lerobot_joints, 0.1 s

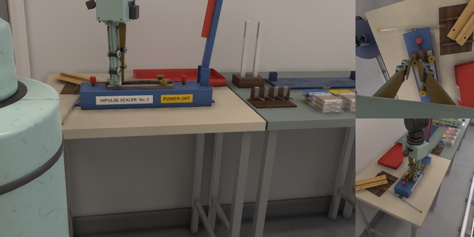R joints 24 41 122 0 17 -93, 620 -259 100, 0 0 -100, 93 -37 0, 24. Torso joints 164. Base. Camera -530 -194 408, 91 -20 -36, -20 -98 4
{"j1.pos": 23.8, "j2.pos": 40.9, "j3.pos": 121.6, "j4.pos": 0.5, "j5.pos": 17.5, "j6.pos": -92.7, "grip.pos": 13, "t1.pos": 164.5, "forward.pos": 0.0, "left.pos": 0.0, "turn_left.pos": 0.0}

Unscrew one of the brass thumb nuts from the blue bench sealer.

{"j1.pos": 23.8, "j2.pos": 40.8, "j3.pos": 121.5, "j4.pos": 0.5, "j5.pos": 17.7, "j6.pos": -102.7, "grip.pos": 7, "t1.pos": 164.5, "forward.pos": -0.1, "left.pos": 0.0, "turn_left.pos": 0.0}
